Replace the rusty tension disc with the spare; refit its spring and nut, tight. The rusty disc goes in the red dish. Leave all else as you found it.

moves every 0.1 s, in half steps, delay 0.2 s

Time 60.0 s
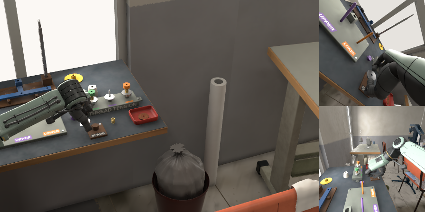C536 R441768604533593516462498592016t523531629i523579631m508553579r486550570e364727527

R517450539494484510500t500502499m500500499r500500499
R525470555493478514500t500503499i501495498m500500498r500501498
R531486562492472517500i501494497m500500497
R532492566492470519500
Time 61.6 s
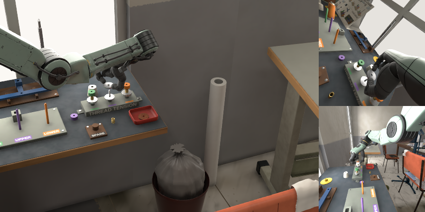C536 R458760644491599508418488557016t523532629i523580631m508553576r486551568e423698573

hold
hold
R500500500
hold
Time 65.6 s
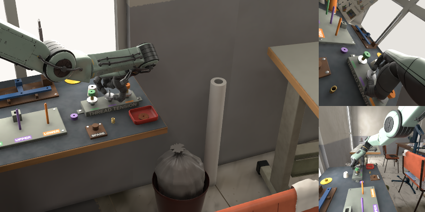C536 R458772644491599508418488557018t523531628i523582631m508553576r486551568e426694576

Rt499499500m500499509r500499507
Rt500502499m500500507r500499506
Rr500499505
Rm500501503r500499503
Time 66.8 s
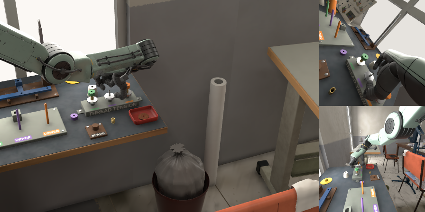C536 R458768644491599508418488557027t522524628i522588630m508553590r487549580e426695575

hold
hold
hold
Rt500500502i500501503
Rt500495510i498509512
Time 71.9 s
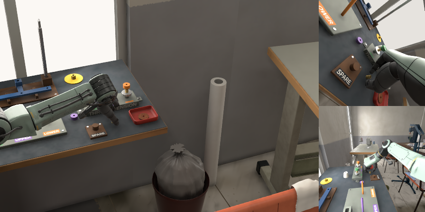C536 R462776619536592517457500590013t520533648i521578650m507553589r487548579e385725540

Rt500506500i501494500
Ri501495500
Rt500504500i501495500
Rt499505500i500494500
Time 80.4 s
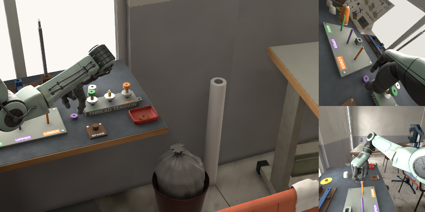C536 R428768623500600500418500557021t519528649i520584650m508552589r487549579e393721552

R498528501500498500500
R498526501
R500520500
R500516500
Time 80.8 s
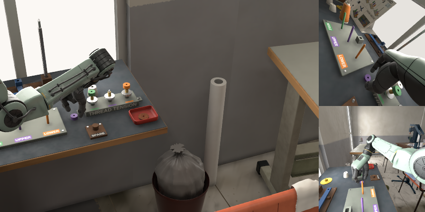C536 R428773623500600500418500557021t519528649i520584650m508552589r487549579e393721552

hold
R500502500
hold
hold
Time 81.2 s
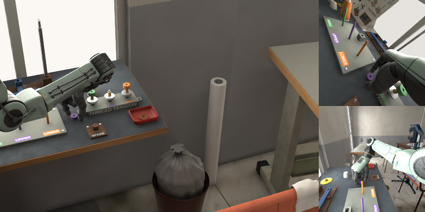C536 R428776623500600500418500557021t519528649i520584650m508552589r487549579e393721552

Rt500505500i500497500
Rt500506500i500495500
Rt500506500
Rt500505500i500495500
Rt500505500i500495500
Rt500505500i500495500
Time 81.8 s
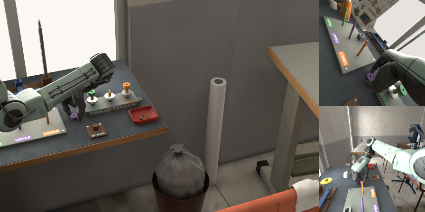C536 R428776623500600500418500557013t519534649i520580650m508552589r487549579e393721552

Rt500501499i500498499
Rt501505498i501495498m500500499r500500499
Rt501509497i501491497m500500496r500500496
Rt501511497i501490498
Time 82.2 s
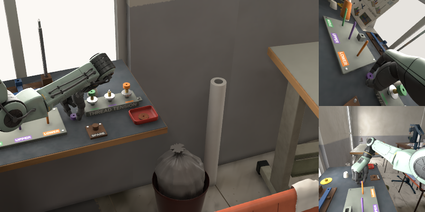C536 R428776623500600500418500557009t519536649i521577650m508552589r487549579e393721552

Rm500500496r500500496
Rm500500496r500500497
Rm500500496r500500497
Rm500500496r500501497
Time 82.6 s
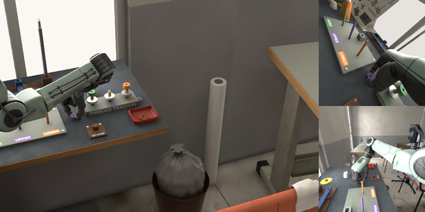C536 R428776623500600500418500557008t520538648i521576650m508552584r487549574e393721552

hold
R500492500m500500496r500501497
R500478500
R500458500m500500497r500501497
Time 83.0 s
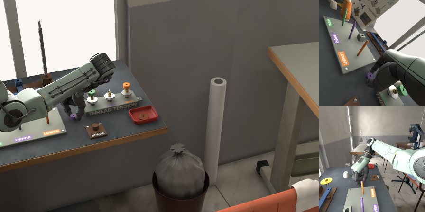C536 R428776623500600500418500557008t520538648i521576650m508553580r487550571e393721552

R500434500m500501498
R511418503
R529416507t500509498m500501499r500501499
R555436514
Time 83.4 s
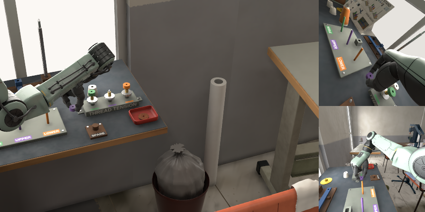C536 R428764623500600500418500557008t520538648i521576650m508553577r486551568e393721552

R581468524
R589490539
R581498557
R567502565
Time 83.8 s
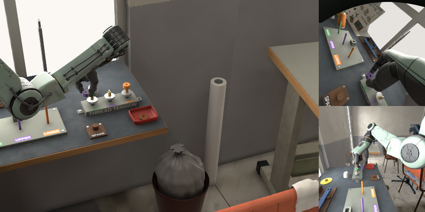C536 R442753627500600500418500557008t519538648i521576650m508554576r486552567e404715559

R552508565
R538514556
R519522534
R506526513
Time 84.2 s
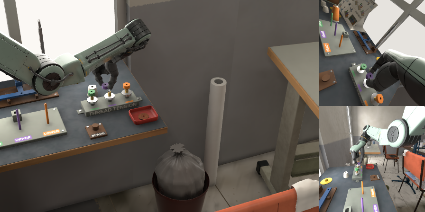C536 R457755642499600499418500557008t519538648i521576650m508554576r486552567e420700574

R501516502
hold
hold
hold
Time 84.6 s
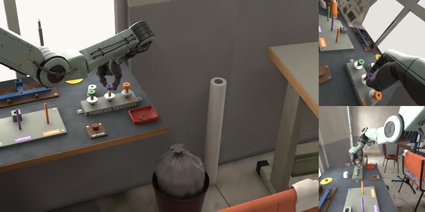C536 R458758644500600500418500557008t519538648i521576650m508554576r486552567e421698575

R499502502
R497504503
R499506502
R498506501
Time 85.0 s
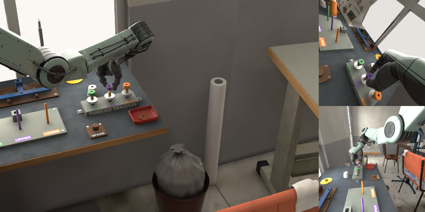C536 R458759644500600500418500557008t519538648i521576650m508554576r486552567e421699575

R500504500
R500504500500506500500
R500504500500532500500
R500504500500558500500
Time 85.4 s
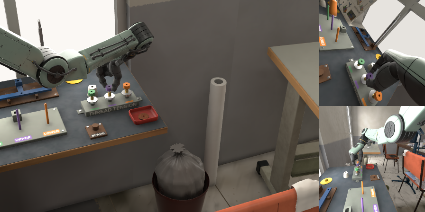C536 R458759644500600500418500557008t519537649i521576650m508554576r486552567e421699575

R500504500500572500500
R499504498500578500500
R499504498500578500500
R500504500502576499500
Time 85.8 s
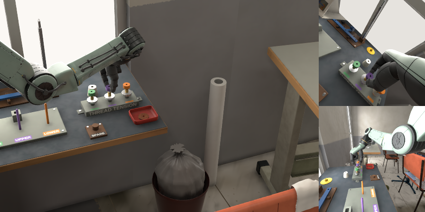C536 R458759644500600500458500591008t519537649i521575650m508554576r486552567e410711564

R500504500501574498500t502509497
R498504499499572498500
R500504500500558500500
R500502500500528500500
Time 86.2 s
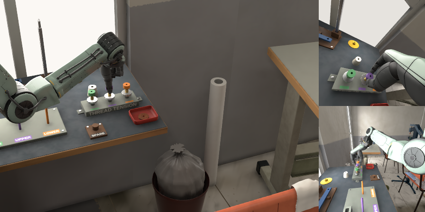C536 R458759643500600500513500599009t519537648i521575650m508554576r486552567e397719556

hold
Rt503510498
hold
R498502501t501506499i500496499
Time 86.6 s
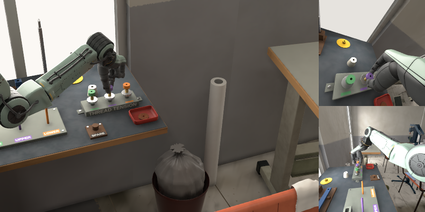C536 R458759643500600500525500597009t519536648i521575650m508554576r486552567e394720555

Rt499500500i500499500
Rt499499500i500501500
hold
R500502500t500499500i500501500
Ri500501500
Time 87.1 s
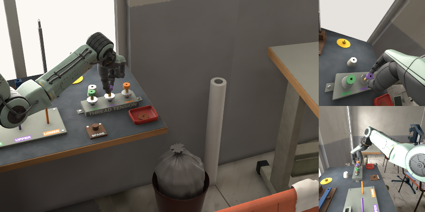C536 R458760643500600500525500597011t518535649i521577650m508554576r486552567e394720555

Rt500496500i499503500
Rt500497500
Rt501498500i500503500m500500502r500499503
Ri500502500m500500507r500498507
Rr500497508
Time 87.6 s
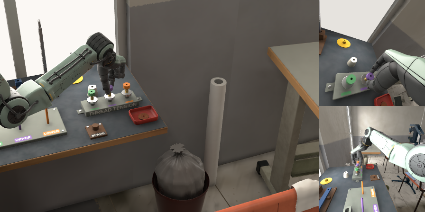C536 R458760643500600500525500597016t518532649i520579650m508554576r486552568e394720555

Rm500499505r500498508
Rm499500503r500499505
Rm499501504r500500503
Rm500500503r500500502
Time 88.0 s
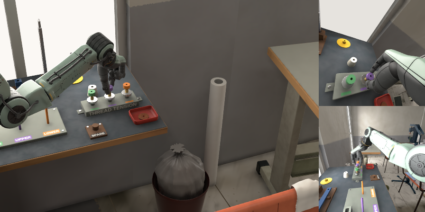C536 R458760643500600500525500597016t519532648i520581650m509553583r487548577e394720555

R491500496m500500503
R475498490m500500502
R483498484m500500502
R525498483m500500502
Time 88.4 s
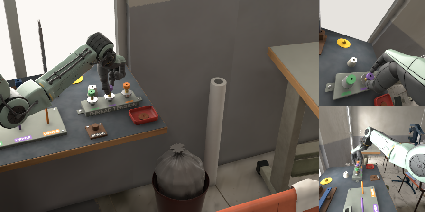C536 R456760643500600500525500597016t519532648i520581650m508553587r487548580e392721553

R547502496
R537502523i500494499m500499501
R506500538
R465498532i499499500
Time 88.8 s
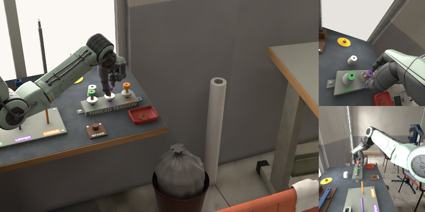C536 R460760641500600500525500597017t519532648i520583651m508553589r487548580e395720554

R450498507t501500500
R461500477t506505500i500501500
R494500462t504506500
R533502469t501502500
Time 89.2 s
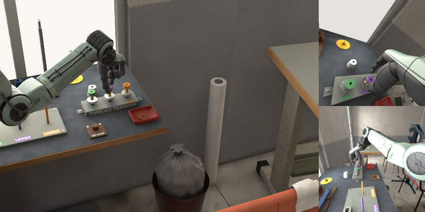C536 R456760646500600499525501597020t517527649i520581650m508552589r487548580e394719556

R550502493
R539502523i500495499
R506500538
R465498530t500499500i500499500
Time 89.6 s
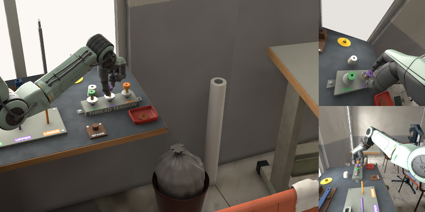C536 R460760641500600500525500597017t520532649i520584650m508552589r487548580e395720554

R448498507
R459500478t505505499
R494500462t503506499
R535502470t501502500
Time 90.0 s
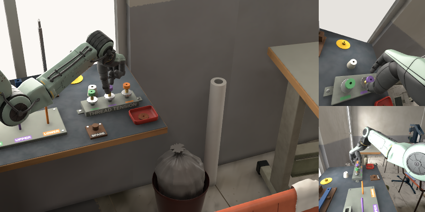C536 R456760646500600499525501597021t517527649i520581650m508552589r487548580e394719556

R550502493t500500501
R537502521t499499500
R504500538i500497499
R465498532i500499500
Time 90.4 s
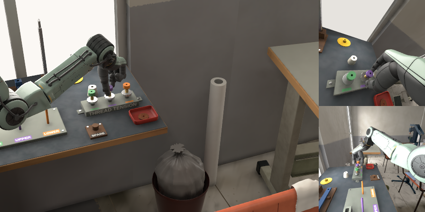C536 R460760641500600500525500597017t520532649i520583650m508552589r487548580e395720554

R450498507
R461500477t506506500
R494500462t504506500
R535500468t501502500
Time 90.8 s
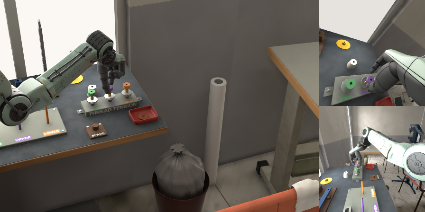C536 R456760646500600499525501597021t517527649i520581650m508552589r487548580e394719556

R550502493t499500500
R537502523t499499500
R504500538
R465498530
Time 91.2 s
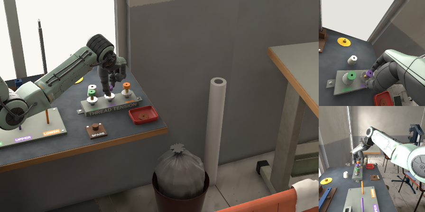C536 R460760641500600500525500597016t520532649i520583651m508552589r487548580e395720554

R450498507
R461500477t506505500
R494500462t504506499
R535502468t501502500
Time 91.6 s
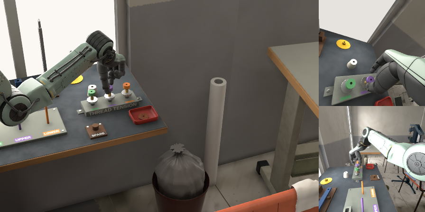C536 R456760646500600499525501597021t517527649i521581650m508552589r487548580e394719556

R550502493
R537502523t499499500i499495499
R504500538
R465498530i500499500
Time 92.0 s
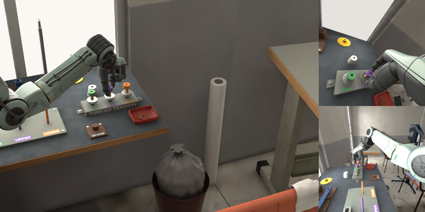C536 R461760642500600500525500597016t520532649i520582650m508552589r487548580e396719556

R450498507
R461500477t506505500
R494500462t504506500
R535502468t501502500
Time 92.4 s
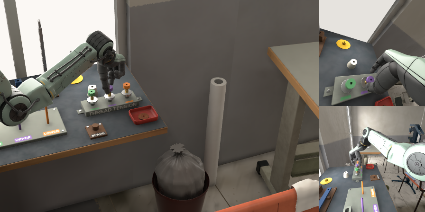C536 R456760646500600499525501597020t517527649i520581650m508552589r487548580e394719556

R550502493
R537502523t499499500
R506500538i500497499
R465498530
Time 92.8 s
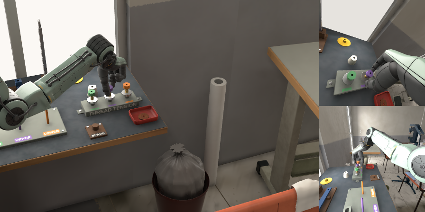C536 R460760641500600500525500597016t520532649i520583651m508552589r487548580e395720554

R450498507i499500500
R461500477t506505499
R494500462t504506499i500501500
R533500469t501502500
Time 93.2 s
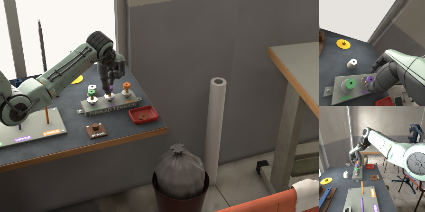C536 R455760645500600500525500597018t518529649i520581650m508552589r487548580e392720554

R550502493
R537502523t499499500i499495499
R504500538i500497500
R465498532
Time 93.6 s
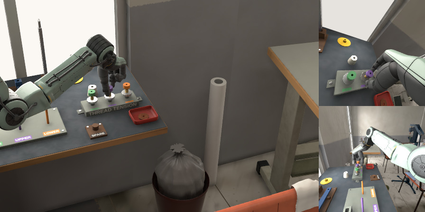C536 R460760641500600500525500597017t520532649i520584650m508552589r487548580e395720554

R450498507
R460500475t506506500
R494500462t504506500
R535502470t501502500
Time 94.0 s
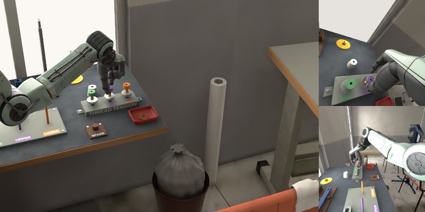C536 R455760645500600500525500597019t518529649i520581650m508552589r487548580e392720554

R550502493
R537502521t499499500
R506500538
R465498532
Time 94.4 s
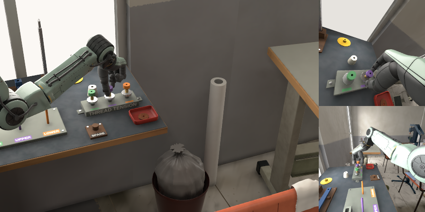C536 R461760642500600500525500597016t520532649i520582650m508552589r487548580e396719556

R450498507
R460500475t506506500
R494500462t504506499
R534502470t501502500
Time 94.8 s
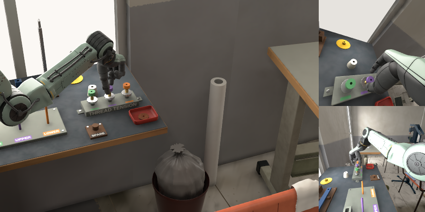C536 R456760646500600499525501597021t517527649i520581650m508552589r487548580e394719556

R543500489
R515500510t499499500
R491500521
R487498514
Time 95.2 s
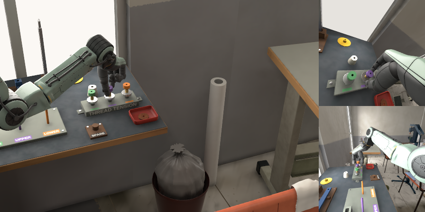C536 R459760641500600500525500597017t520532649i520584651m508552589r487548580e394720554

hold
hold
hold
hold
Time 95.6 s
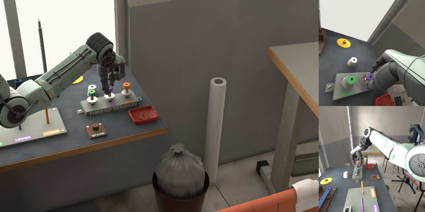C536 R458760644500600500525500597016t519531649i521581650m508552589r487548580e394720555

R483500492
R473502484
R504502482
R542500487
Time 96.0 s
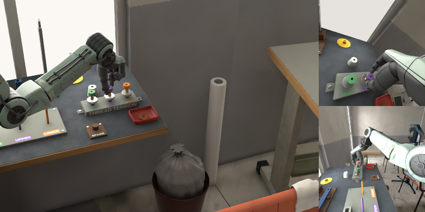C536 R457760643500600500525500597016t519531649i520581650m508552589r487548580e393720554

R546502511
R521502534
R481498536
R451498519
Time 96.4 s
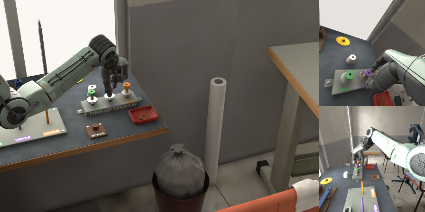C536 R462761643500600500525500597016t519531649i520581650m508552589r487548580e397718556

R454500489t504503500
R479498466t505507500
R519500464t502503500
R549502481t500501500
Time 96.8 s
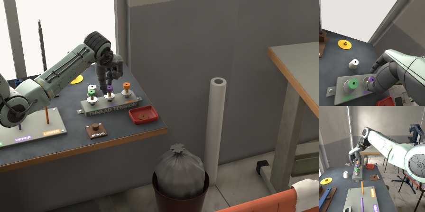C536 R455760645500600500525500597018t518529649i520581650m508552589r487548580e393720555

R546502511
R521500534
R481498536t500499500
R451498519
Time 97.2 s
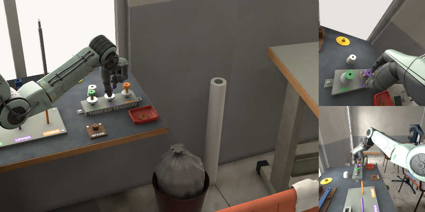C536 R461761643500600500525500597016t520532649i520581650m508552589r487548580e397718556

R453500488
R479500466t505507499
R517502464
R549502481t500501500
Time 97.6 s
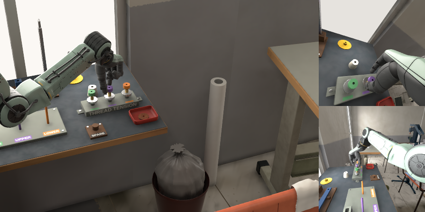C536 R455760645500600500525500597018t519529649i520581650m508552589r487548580e393720555

R546502511
R519500534
R481498536
R451498519
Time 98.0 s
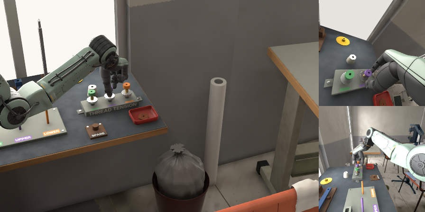C536 R461761642500600500525500597016t520532649i520582650m508552589r487548580e396719555

R453500488
R479500466t505507499
R520502466t502503500
R549500481t501500500
